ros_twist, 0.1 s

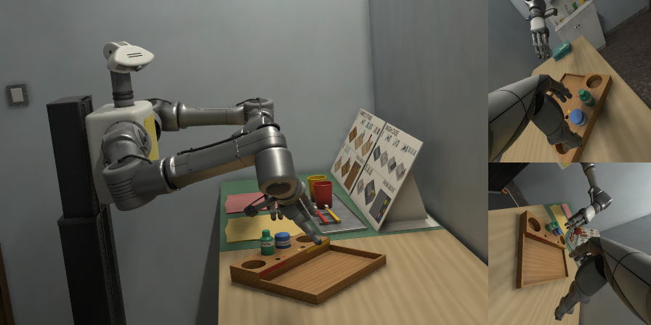R 531 -619 965, 45 18 -87, -9 98 15, 104, tips 9 -10 133, 25 112 135, 6 113 135, -11 113 131. L 469 -294 925, 1 -2 -100, -20 98 -2, 81, tips 11 -2 134, 26 -99 136, 7 -100 135, -11 -43 71. Base. Camera 396 -1998 1416, 0 98 -20, 100 -2 -10

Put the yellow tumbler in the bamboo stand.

right_twist: {linear: {x: 0.000, y: 0.000, z: 0.000}, angular: {x: 0.00, y: 0.00, z: 0.00}}
right_gripper: {position: 0.104}
right_thumb: {thumb_x: 0.000, thumb_y: 0.000, thumb_z: 0.000}
right_index: {index_x: 0.000, index_y: 0.000, index_z: 0.000}
right_middle: {middle_x: 0.000, middle_y: 0.000, middle_z: 0.000}
right_ring: {ring_x: 0.000, ring_y: 0.000, ring_z: 0.000}
left_twist: {linear: {x: 0.088, y: 0.228, z: 0.023}, angular: {x: -0.03, y: -0.01, z: 0.18}}
left_gripper: {position: 0.081}
left_thumb: {thumb_x: 0.000, thumb_y: 0.000, thumb_z: 0.000}
left_index: {index_x: 0.000, index_y: 0.000, index_z: 0.000}
left_middle: {middle_x: 0.000, middle_y: 0.000, middle_z: 0.000}
left_ring: {ring_x: 0.000, ring_y: 0.000, ring_z: 0.000}
cmd_vel: {linear: {x: 0.000, y: 0.000}, angular: {z: 0.00}}
